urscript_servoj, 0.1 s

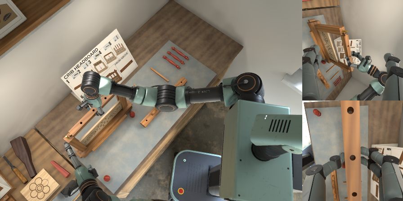R joints 61 -7 53 6 -106 38, 696 -134 332, 12 17 -98, 86 -51 1, 24, tips 0 -21 145, 12 20 146, -12 20 146. L joints 44 1 101 37 -98 156, 661 106 486, 57 -58 -57, 41 -41 82, 126, tips 0 75 145, 12 -74 147, -12 -74 147. Torso joints 881. Base. Camera 368 185 1415, 6 -36 -93, -99 -17 0
servoj([1.0666, -0.1176, 0.9186, 0.1091, -1.8455, 0.6683]) # right
rq_move(207) # right
set_thumb([0.000, -0.021, 0.145]) # right
set_index([0.012, 0.020, 0.146]) # right
set_middle([-0.012, 0.020, 0.146]) # right
servoj([0.7719, 0.0166, 1.7563, 0.6464, -1.7060, 2.7189]) # left
rq_move(0) # left
set_thumb([0.000, 0.075, 0.145]) # left
set_index([0.012, -0.074, 0.147]) # left
set_middle([-0.012, -0.074, 0.147]) # left
set_torso([0.881])
set_base([0.000, 0.000, 0.0000])

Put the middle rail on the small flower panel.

servoj([1.0656, -0.1194, 0.9098, 0.1073, -1.8357, 0.6681]) # right
rq_move(237) # right
set_thumb([0.000, 0.002, 0.135]) # right
set_index([0.012, 0.003, 0.140]) # right
set_middle([-0.012, 0.000, 0.139]) # right
servoj([0.7715, 0.0168, 1.7572, 0.6468, -1.7062, 2.7192]) # left
set_thumb([0.000, 0.075, 0.146]) # left
set_base([0.000, 0.000, -0.0004])
